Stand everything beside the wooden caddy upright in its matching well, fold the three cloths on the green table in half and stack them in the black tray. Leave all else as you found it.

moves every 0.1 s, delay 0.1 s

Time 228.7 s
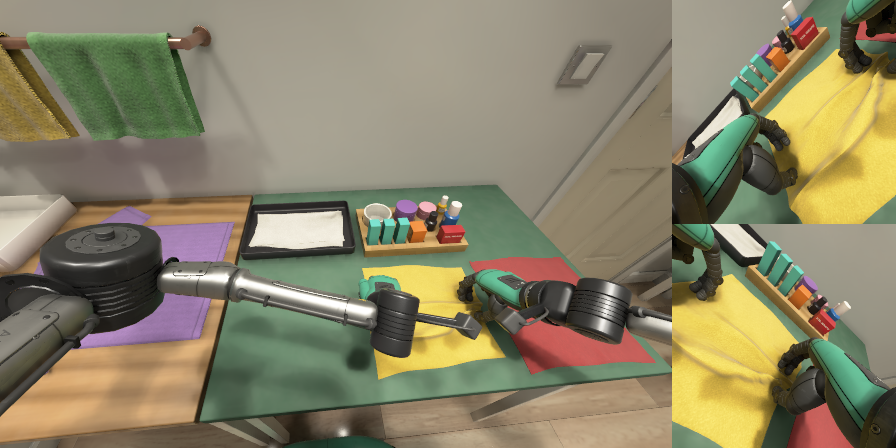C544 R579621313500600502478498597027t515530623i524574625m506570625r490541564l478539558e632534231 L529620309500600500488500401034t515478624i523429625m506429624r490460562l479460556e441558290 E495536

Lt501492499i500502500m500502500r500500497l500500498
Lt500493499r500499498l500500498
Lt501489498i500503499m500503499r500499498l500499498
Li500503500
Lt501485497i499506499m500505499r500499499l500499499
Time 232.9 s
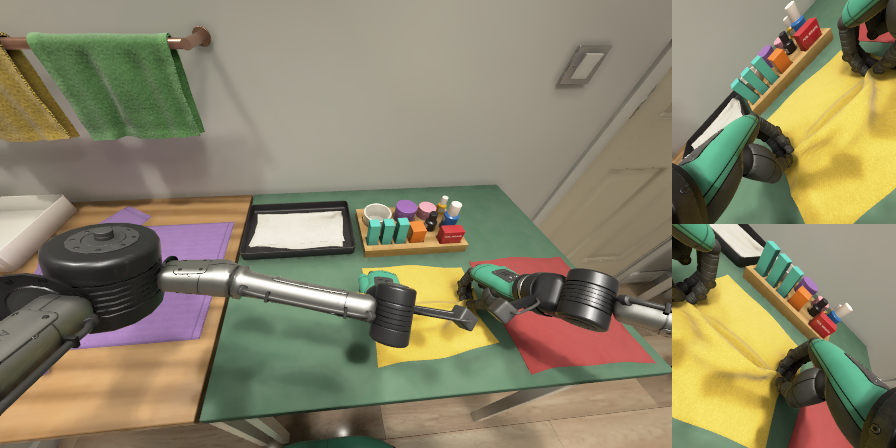C544 R579621317500600501478499597000t517544621i523558624m505557624r490543556l478542551e632535234 L529621312501600501488501401000t517456621i524445624m506451621r490457556l478458551e441558290 E495536

Rm500489494
Rt501520491i498488495m500489494 Li497513495m499506497
Rm500488494
R500503501 L500502500i497514495
R500501501 L499501501
R500500501 L499500501t502478489
R500498501 L499498501
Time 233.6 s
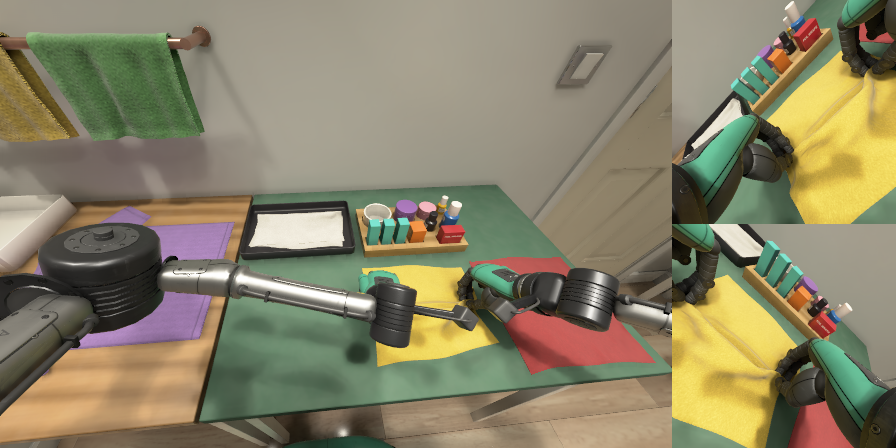C544 R579621317500600501478499597000t517544621i524558625m505556624r490543556l478542551e632535234 L529620312500600501488501401000t517456622i523445625m506453621r490457556l478458551e441558290 E495536

R500495501i497487495 L499495501m499505498
R500493501 L500493501i497515494
R500492501499500500500t501520490 L500493501499500501500t502482491m499506497
R500493500 L500493500
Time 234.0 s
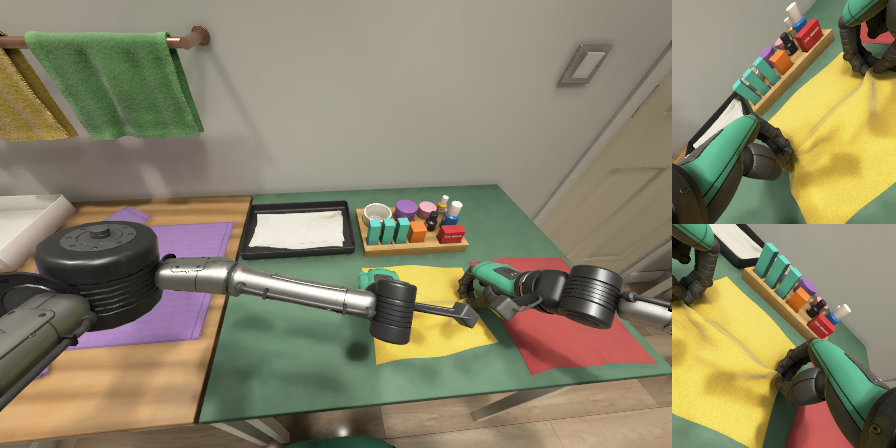C544 R579619317500600501478499597000t517545621i523559625m505556624r490543556l478542551e632534233 L528618312500600500488500401000t516449619i523447625m506455620r490457556l478458551e441557290 E495536

R500493500 L500493501i498513494m500504498
R500493501 L500493501i498514494
R500495501 L500495500t502484492
hold
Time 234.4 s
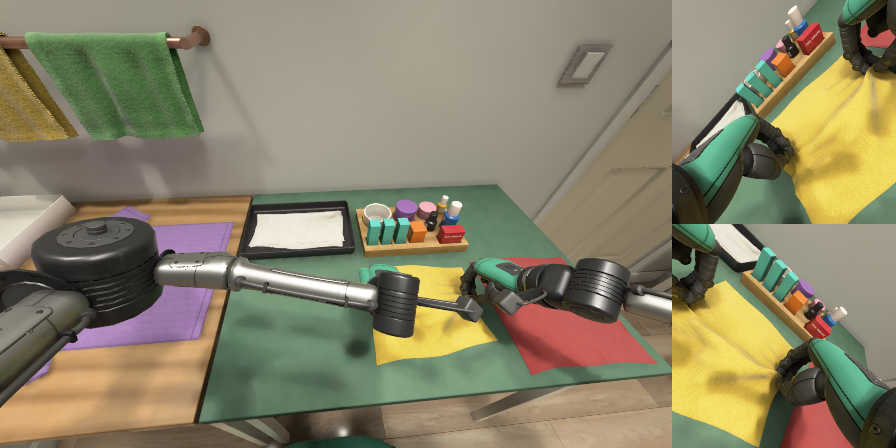C544 R579616317500600500478500597000t517545621i523559625m505556624r490543556l478542551e632534232 L528616313499600500488499401000t517449620i524446625m506456620r490457556l478458551e440556291 E495536

hold
Lt501484492i496515494m499504499
Lt500491495i497511496m499500501r500499498l500499499
Lt498499499i499507498m499497503l500499498
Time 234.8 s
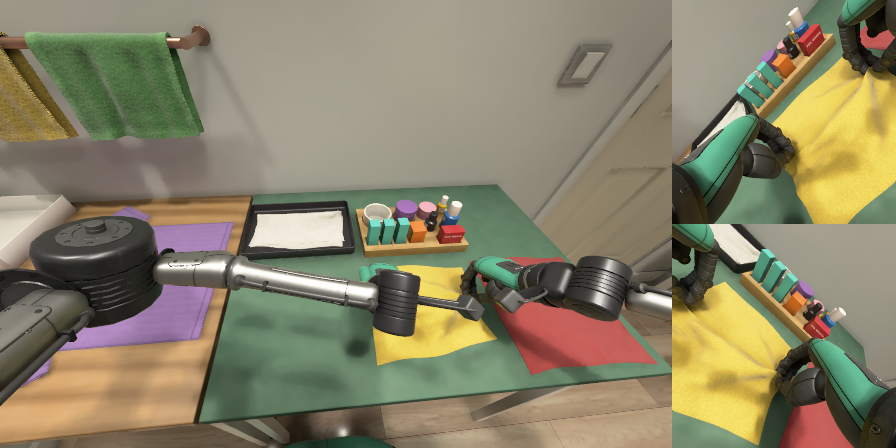C544 R579616317500600500478500597000t517545621i523559625m505556624r490543556l478542551e632534232 L528615313499600500488499401000t517449620i524446626m506456620r490457556l478458551e440556291 E495536

Lt498505501i499503499m500494504
Lt497511502i500498500m500488505r500501501l501501501
Lt497523503i501487502m500478505r500503506l501503506
Lt498528503i501479501m500475504r500503510l501503508
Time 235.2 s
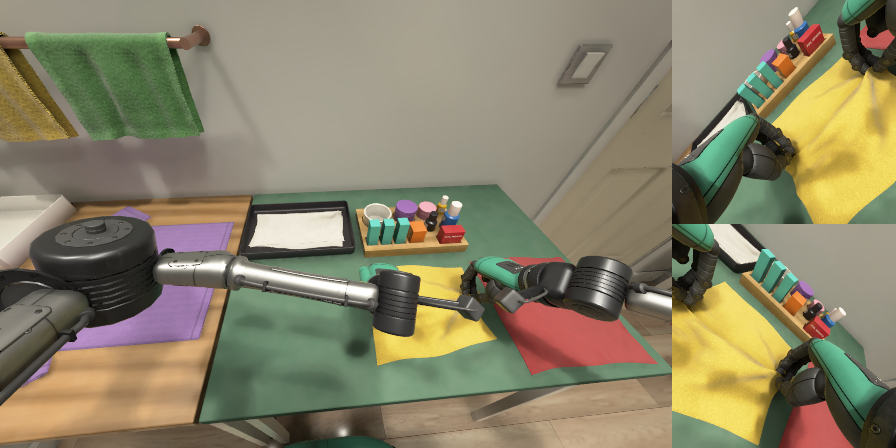C544 R579616317500600500478500597000t517545621i523559625m505556624r490543556l478542551e632534232 L528616313499600500488499401000t517453620i525444626m505452622r490457555l478458550e441556291 E495536

Lt498527502m500477502
Lt500515501i499488499m500486500
Lm501493500r500500502l500500502
Li499498499r500500502
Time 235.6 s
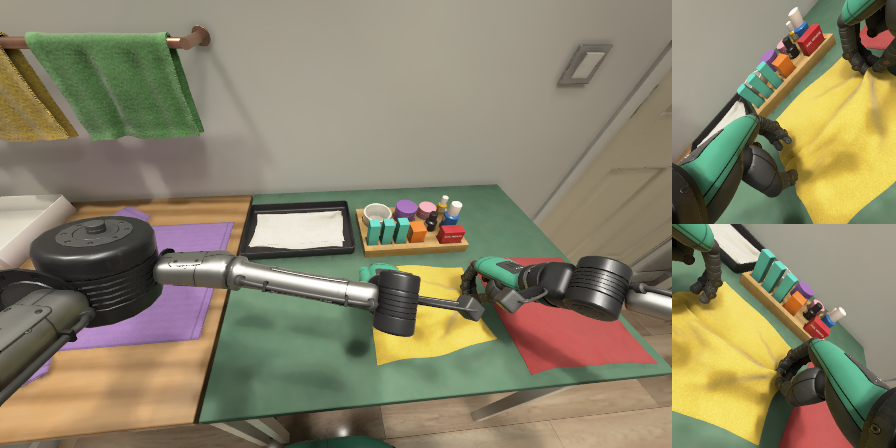C544 R579616317500600500478500597000t517545621i523559625m505556624r490543556l478542551e632534232 L528616312499600500488499401045t514483624i525424627m505424626r490459564l479461557e440556291 E495536

Lt501500500l500500502
hold
Lt501499500i499501499m500500499
Li499501500
hold
L500500499501500500500
L500500498501500499500
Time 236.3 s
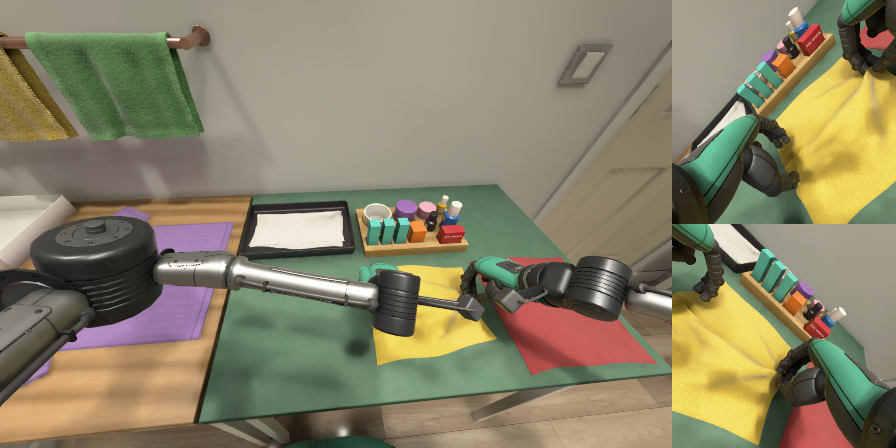C544 R579616317500600500478500597000t517545621i523559625m505556624r490543556l478542551e632534232 L528616313499600500488499401045t515483624i524423626m506424625r490459566l478461559e440556291 E495536

L500501498501500499500
L499503499
L500505499
L500505499
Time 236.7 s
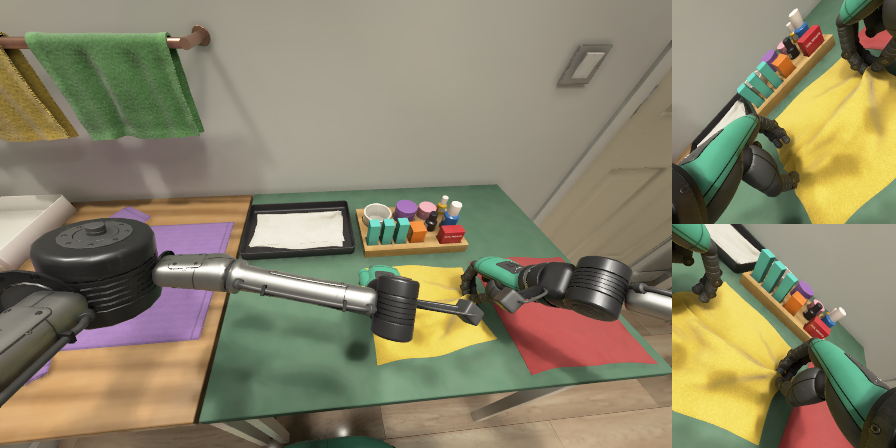C544 R579616317500600500478500597000t517545621i523559625m505556624r490543556l478542551e632534232 L528617312500600501488501401045t515483624i524424626m506424625r490459566l478461559e440557290 E495536

L500504499
L500503500
L500503500
hold
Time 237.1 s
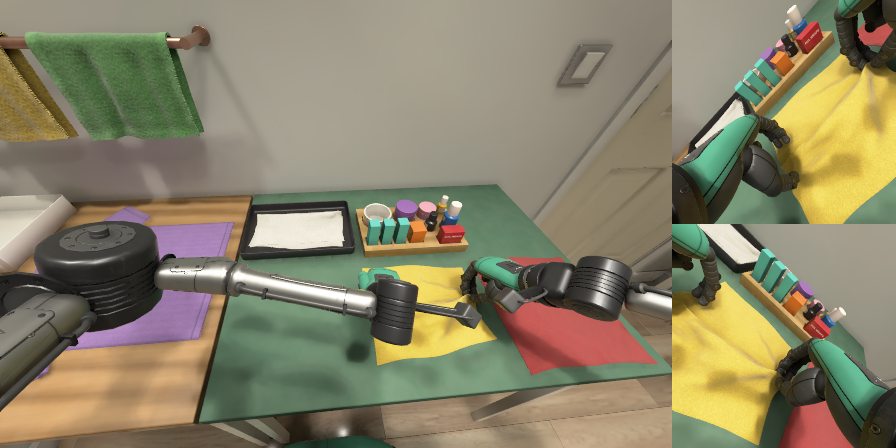C544 R579616317500600500478500597000t517545621i523559625m505556624r490543556l478542551e632534232 L528618312500600501488501401045t515483624i524424626m506424625r490459566l478461559e440558290 E495536

hold
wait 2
L500501500
L500502500
L500503500
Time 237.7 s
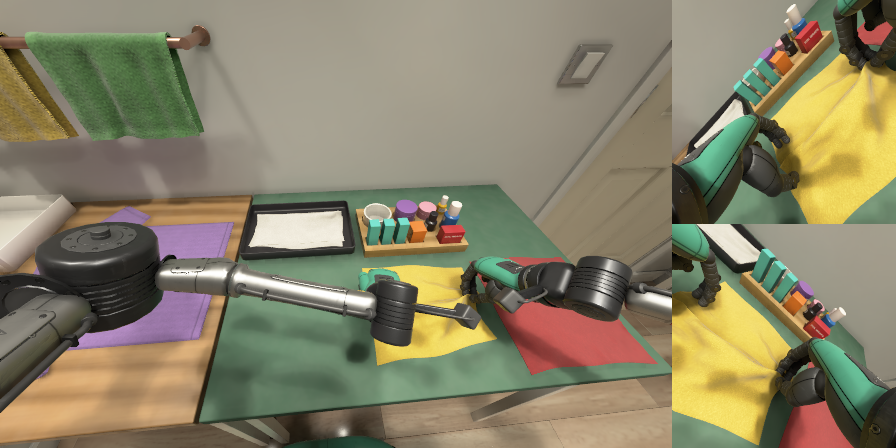C544 R579616317500600500478500597000t517545621i523559625m505556624r490543556l478542551e632534232 L528619312500600501488501401045t515483624i524424626m506424625r490459566l478461559e440558290 E495536

L500503499
L500504499
L500504500
L500504500
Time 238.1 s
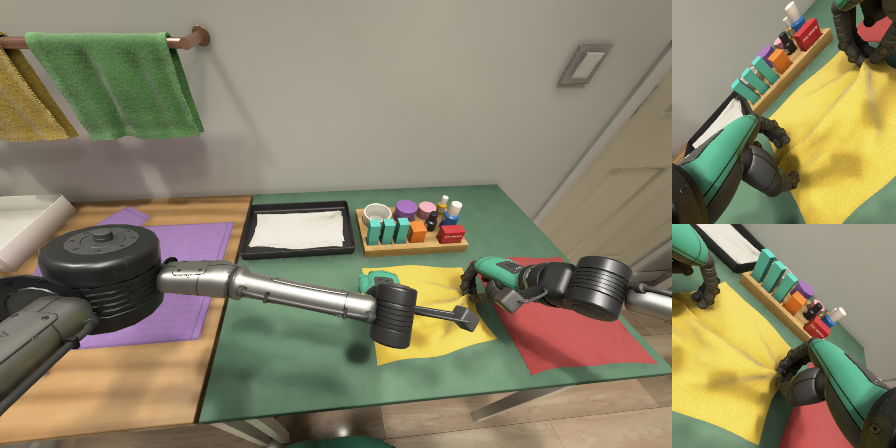C544 R579616317500600500478500597000t517545621i523559625m505556624r490543556l478542551e632534232 L529620312500600501488501401045t515483624i523424626m506424625r490459566l478461559e441559290 E495536

L499504500
hold
Lt500499501i501499500
hold
L499503500
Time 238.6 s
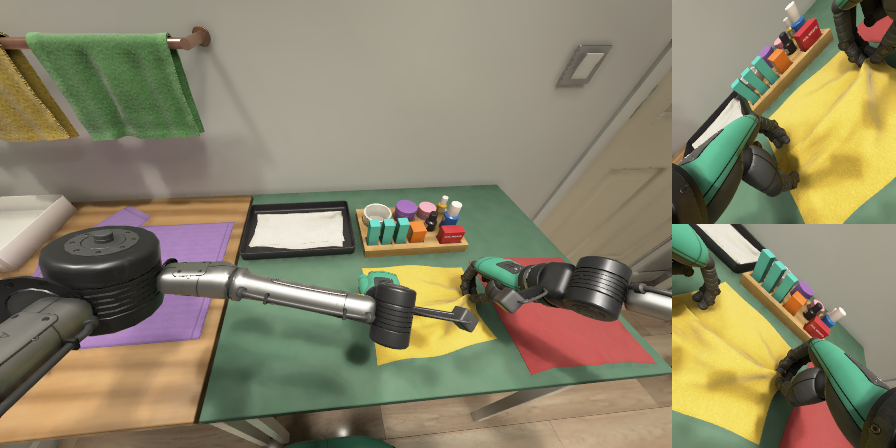C544 R579616317500600500478500597000t517545621i523559625m505556624r490543556l478542551e632534233 L529620312501600501488501401045t515483624i524424626m506424625r490459566l478461559e441559290 E495536

hold
hold
L500503500
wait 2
Li500499499
L499503500
hold
Lt501500499i500500501
L499502501t501498500i500501501m500502501
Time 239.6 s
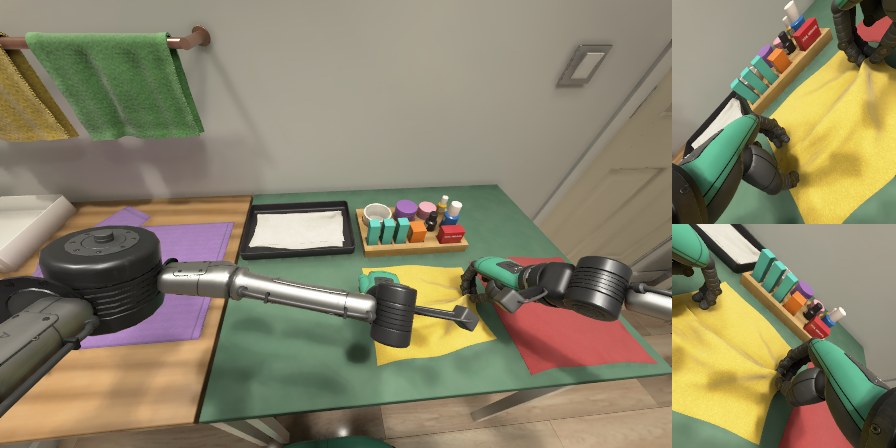C544 R579616317500600500478500597000t517545621i523559625m505556624r490543556l478542551e632534232 L529620312500600500488500401045t515483624i524423625m506423625r490459566l478461559e441559290 E495536

L499502502t501496499m500501500
L499502503t501487498i499505499m500505499r500500498l501500499
L500503505t502476495i499510498m500510497r500500497l501500497
L500503505t502470491i498514497m500513496
L500502505t502476493i499514498m500512497r500500497l501500497
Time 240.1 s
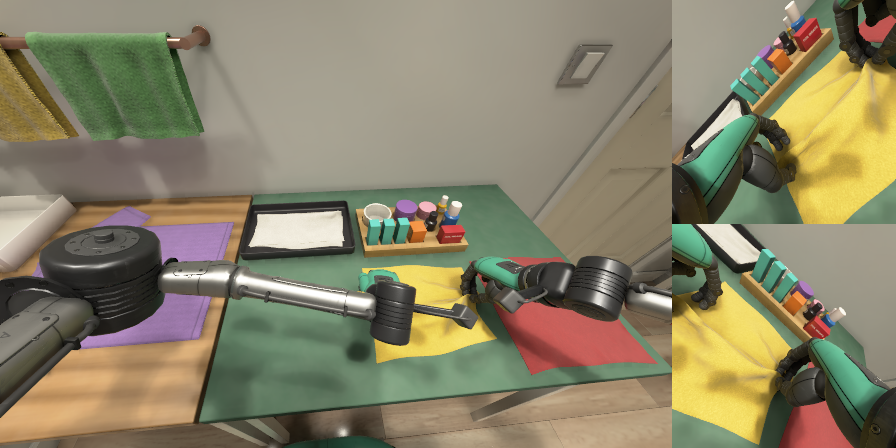C544 R579616317500600500478500597000t517545621i523559625m505556624r490543556l478542551e632534232 L529621314500600501488501401015t516462620i523430624m506434622r490459563l479461557e441559290 E495536

L499502503i499512498m500509498r500500497l501500498
L499502503i499509498m500506499l500500498
L500502504t500496499i499508498m500506499r500500497l500500498
L500502504t500497500m500505500l500500498
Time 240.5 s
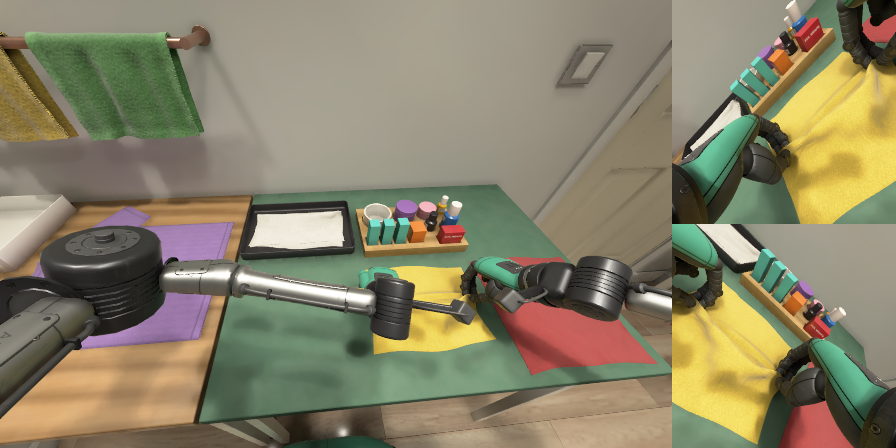C544 R579616317500600500478500597000t517545621i523559625m505556624r490543556l478542551e632534232 L529621315501600501488501401000t517451617i523438623m506441621r490460561l479461555e441559290 E495536

L499502505t500494499i499508499m500506499r500499497l500499498
L499503506t500491497i499509498m499507498l500499498
L499503506t501490496i499510497m499508497
L499503506t501488495i499511496m499509496r499499498l500499499
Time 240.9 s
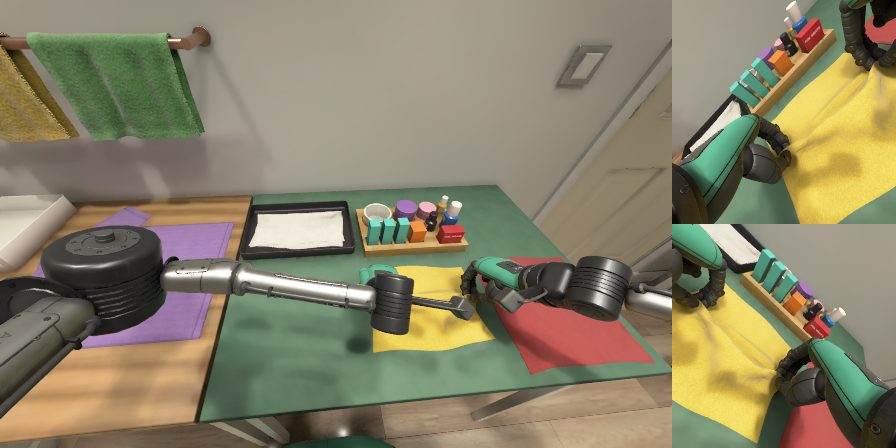C544 R579616317500600500478500597000t517545621i523559625m505556624r490543556l478542551e632534233 L529621316501600501487501401000t517452618i523440624m506443623r490459558l479460552e441559290 E495536

L499503506
Ll500499499
Lt500488495r500499499
L499502503i498512496
Lm500507497
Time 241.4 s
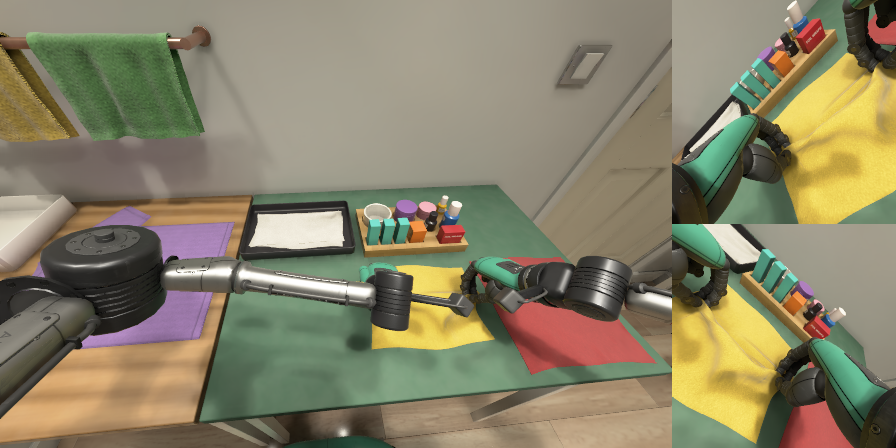C544 R579616317500600500478500597000t517545621i523559625m505556624r490543556l478542551e632534233 L529620317501600501487501401000t518451618i523440624m505444622r490458556l478458551e441559290 E495536

Lt500487495m500508497
L499503502
Lt500486494i498513495m500508496
Li498514495m500509496
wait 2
R500500501 L499503502
R500499501 L499502502t500486493
R500498501 L499500502
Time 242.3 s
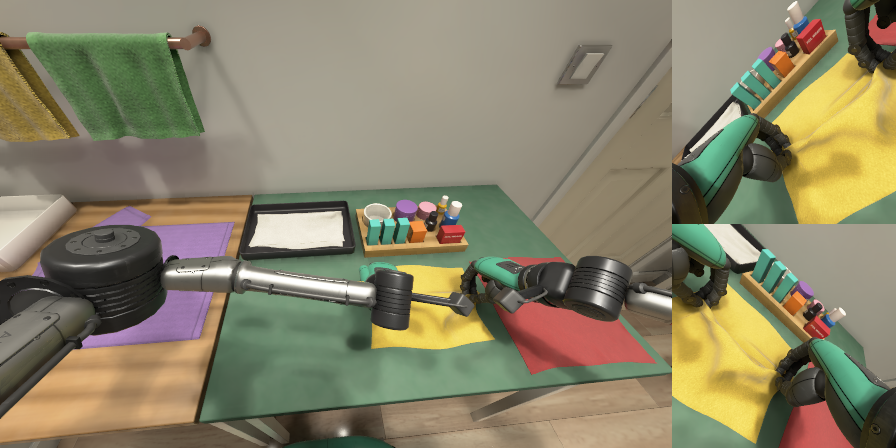C544 R579616317500600500478500597000t517545621i523559625m505556624r490543556l478542551e632534233 L529620317501600501487501401000t518451619i523440625m505446623r490457556l478458551e441559290 E495536

R500498502 L499499502499499501500
R500497502 L499496502
R500496502500499500500 L500493501
R500495501 L500491500t500486493i498515494
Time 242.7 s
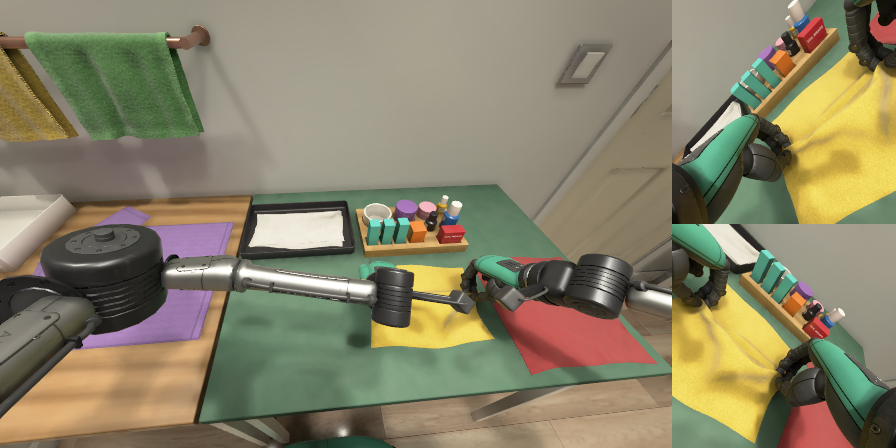C544 R579615317500600500478500597000t517545621i523559625m505556624r490543556l478542551e632534232 L529620317500600500488500401000t518451619i523439625m505446623r490457556l478458551e441559290 E495536

R500495502 L500491499500499500500
R500495502 L499491500
R500495502500499500500 L499492500t500486493
R500495502 L499491500m500508496
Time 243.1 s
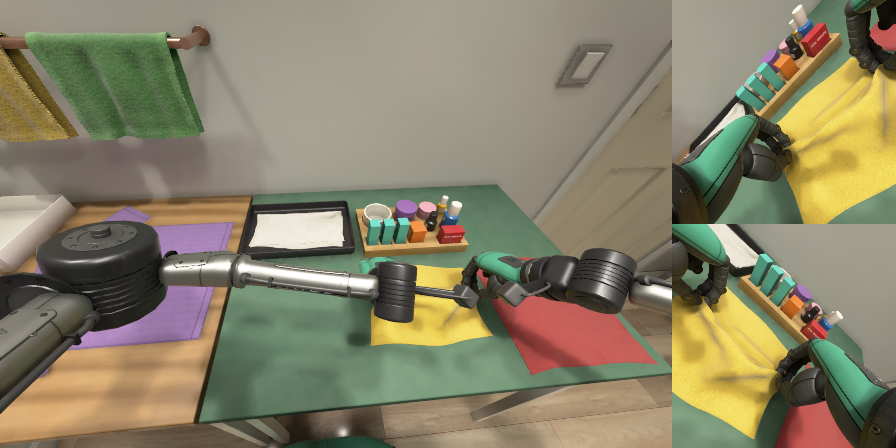C544 R579614318500600500477500597000t517545621i523559625m505556624r490543556l478542551e632534232 L529616317500600500489500401000t519451619i524439625m505447623r490457556l478458551e441558290 E495536

R500495502 L500491500500499500500
R500495502 L500491500
R500496502 L500493500t500485493
R500497501500499500500 L500494500
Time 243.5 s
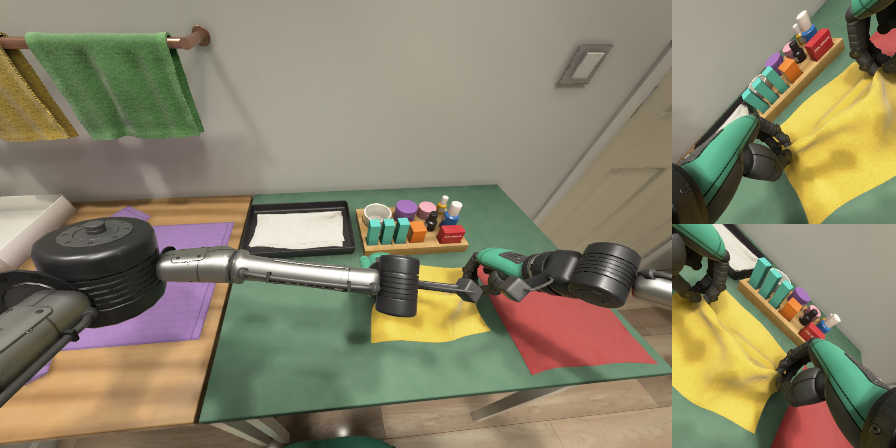C544 R579612319500600500476500597000t517545621i523559625m505556624r490543556l478542551e632534232 L529613317500600500490500401000t519450619i524439625m505448623r490457556l478458551e441556291 E495536

R500497501 L500495500499500501500
R500498501 L500496499i497516494
L500497500
hold
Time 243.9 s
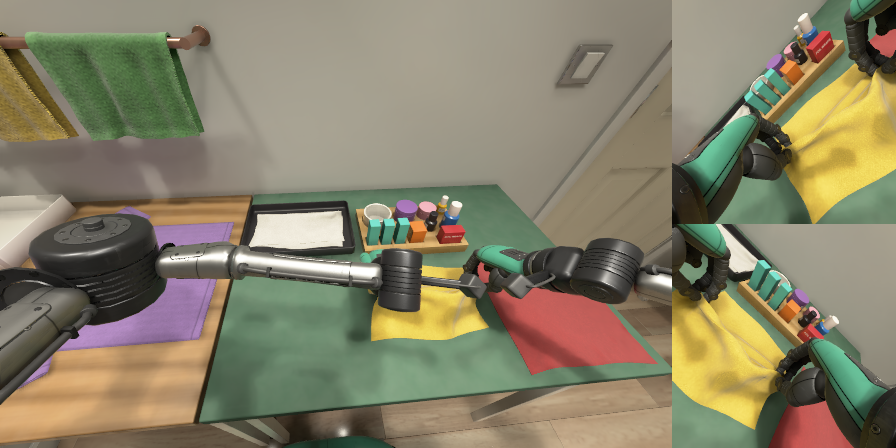C544 R579610320500600500475500597000t517545621i523559625m505556624r490543556l478542551e632533232 L529611317499600499490499401000t519450619i525439625m505448623r490457556l478458551e441556291 E495536

R500499500 Li496517494
hold
hold
Lm500508496
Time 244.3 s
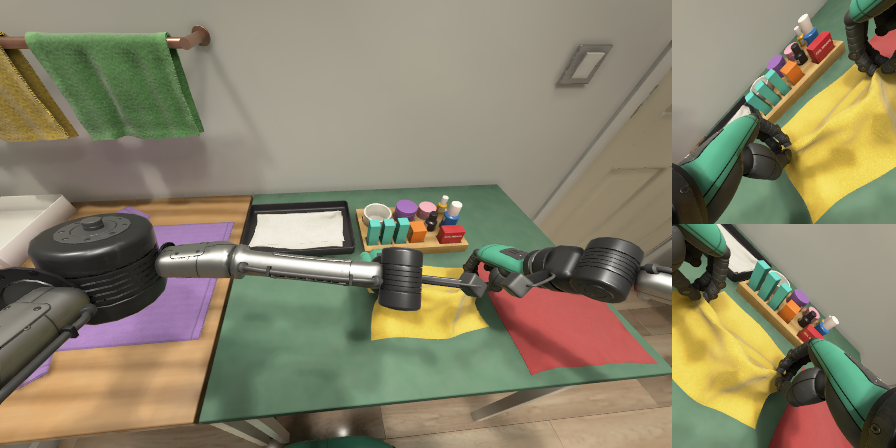C544 R579610320500600500475500597000t517545621i523559625m505556624r490543556l478542551e632533232 L529611317499600499490499401000t519450620i524439626m505448623r490457556l478458551e441555291 E495536

hold
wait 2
R499499500 L500499500m501507496
R499498500 L500498500
R499496501 L499496500500499499500
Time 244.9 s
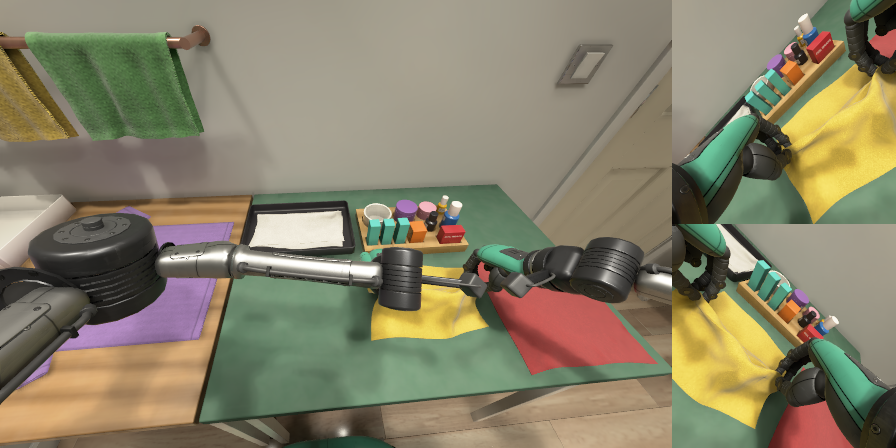C544 R578610320500600500475500597000t517545621i523559625m505556624r490543556l478542551e632533232 L529611317499600499490499401000t519450620i524439626m505448623r490457556l478458551e441555291 E495536

R499494501 L499494500
R499492501 L498492501e499493502
R498490502 L499490501t500485492
R498488502 L498487501
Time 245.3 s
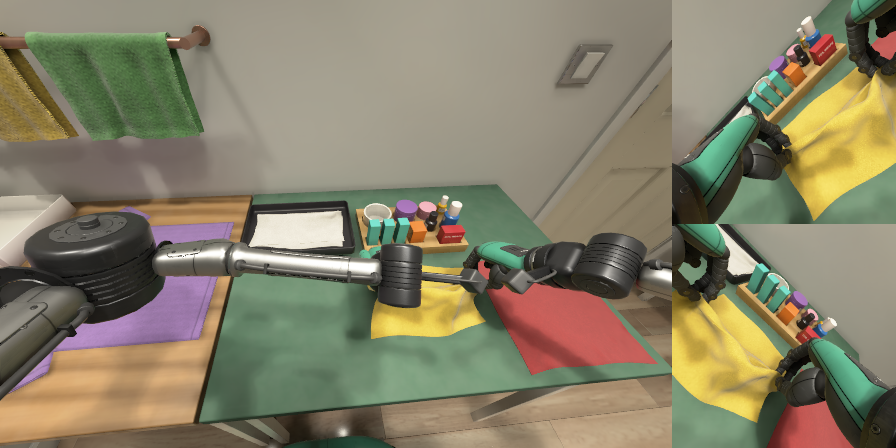C544 R578608320500600500475500597000t517545621i523559625m505556624r490543556l478542551e632533232 L528608318500600499491499400000t519450620i524439626m506448623r490457556l478458551e440553291 E495536

R498485503 L498485501
R498483503500499500500 L497483502
R497482504 L498481503
R496480505 L497479503501499500500
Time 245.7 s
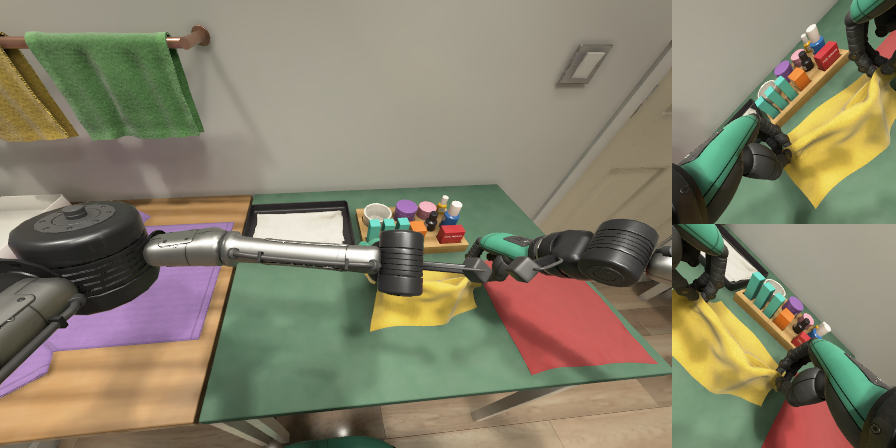C544 R577603321500600500475500597000t517545621i523559625m505556624r490543556l478542551e632533232 L528603318500600499491499400000t519450620i524439626m506448623r490457556l478458551e440552292 E495536

R496478505 L496478503
R495478505 L495478503
R494478504 L494477503
R491479504500499500500 L491479502e491488501
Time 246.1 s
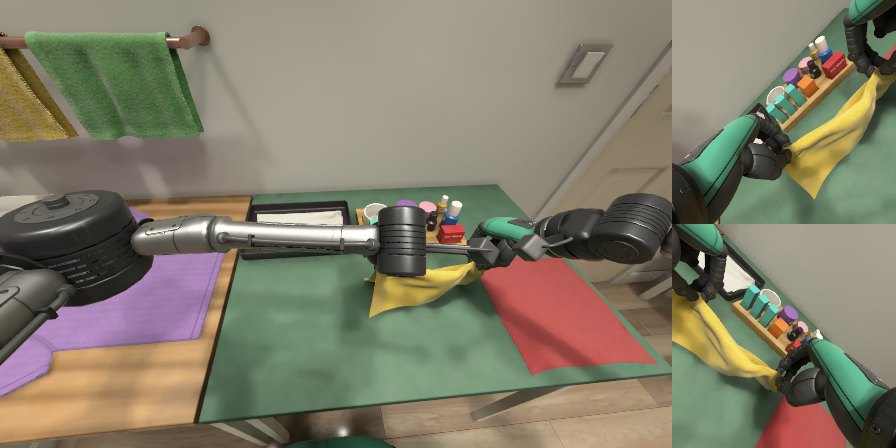C544 R576594323500600500474500597000t517545621i523559625m505556624r490543556l478542551e632533232 L526594319500600500492500400000t519450620i524439626m506448623r490457556l478458551e438548292 E495536

R488481504 L488480503
R484484504 L484483503500499500500
R481486504 L482486503
R479489503 L479490502
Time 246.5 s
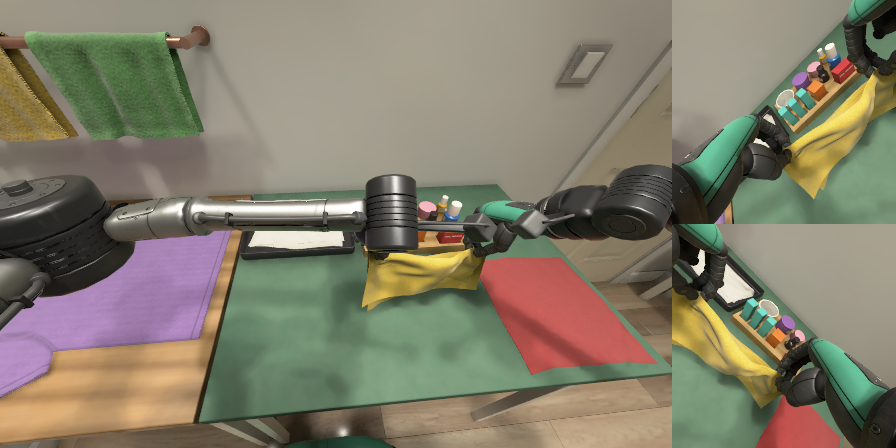C544 R570586325500600500474500596000t517545621i523559625m505556624r490543556l478542551e631533238 L521586320500600500492500400000t519450620i524439626m506448623r490457556l478458551e432544292 E495536

R478493502 L478493501
R477496501 L477496501
R476498501 L477498501
R476499500 L477499501
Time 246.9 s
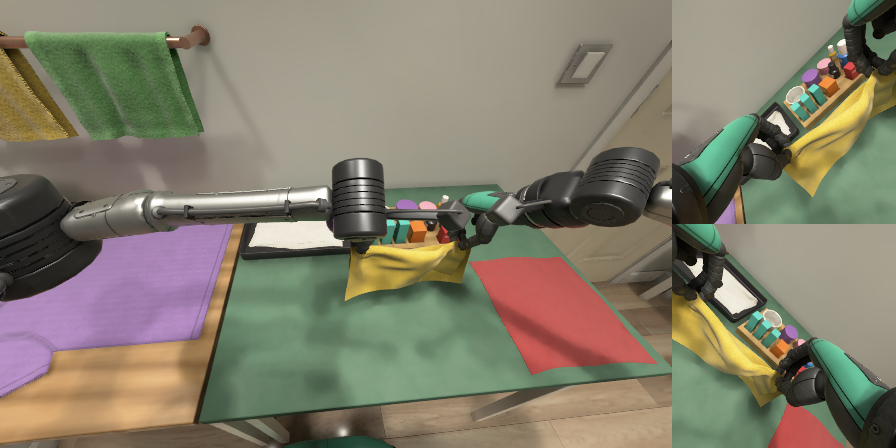C544 R561584326500600500474500596000t517545621i523559625m505556624r490543556l478542551e630534246 L512583321500600501492501400000t519450620i524439626m506448623r490457556l478458551e424544289 E495536

R477499500 L476499501e476497491
R477498500 L476499500e476496490
R477498501 L476498500
R476499501 L477499501
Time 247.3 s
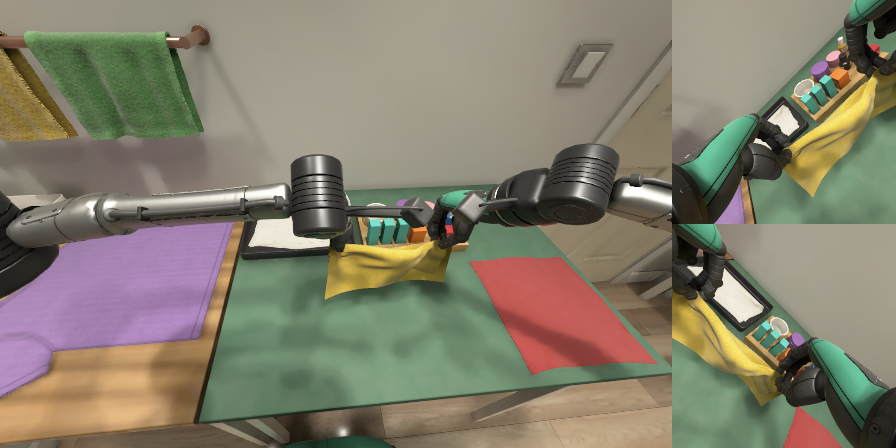C544 R553583326500600500474500596000t517545621i523559625m505556624r490543556l478542551e629535252 L504583321500600500492500400000t519450620i524439626m506448623r490457556l478458551e417543287 E495536

R476499501e492500523 L477499501
R477499500 L477499501
R477498501 L476499501
R477499501 L476499501
